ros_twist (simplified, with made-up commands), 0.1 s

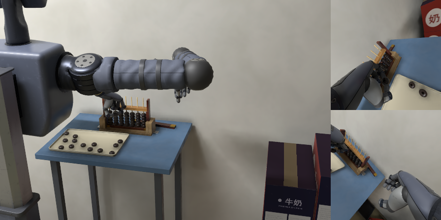R 498 -381 1077, 0 0 -100, 95 30 0, 33, tips 15 23 125, 21 71 125, 4 71 126, -12 72 122, -28 73 109. L 497 -96 957, 0 1 -100, -86 51 1, 8, tips 17 -30 106, 18 -63 108, 7 -43 65, -9 -41 57, -21 -40 52. Camera -1049 -842 1707, 87 29 -39, 31 -95 -2

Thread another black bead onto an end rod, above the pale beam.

right_twist: {linear: {x: 0.000, y: 0.000, z: 0.000}, angular: {x: 0.00, y: 0.00, z: 0.00}}
right_gripper: {position: 0.033}
right_thumb: {thumb_x: 0.000, thumb_y: 0.000, thumb_z: 0.000}
right_index: {index_x: 0.000, index_y: 0.000, index_z: 0.000}
right_middle: {middle_x: 0.000, middle_y: 0.000, middle_z: 0.000}
right_ring: {ring_x: 0.000, ring_y: 0.000, ring_z: 0.000}
right_little: {little_x: 0.000, little_y: 0.000, little_z: 0.000}
left_twist: {linear: {x: 0.132, y: -0.130, z: 0.152}, angular: {x: 0.00, y: 0.02, z: 0.66}}
left_gripper: {position: 0.000}
left_thumb: {thumb_x: 0.000, thumb_y: 0.000, thumb_z: 0.000}
left_index: {index_x: 0.000, index_y: 0.000, index_z: 0.000}
left_middle: {middle_x: 0.000, middle_y: -0.010, middle_z: -0.014}
left_ring: {ring_x: -0.009, ring_y: -0.006, ring_z: -0.002}
left_little: {little_x: -0.004, little_y: -0.010, little_z: -0.007}
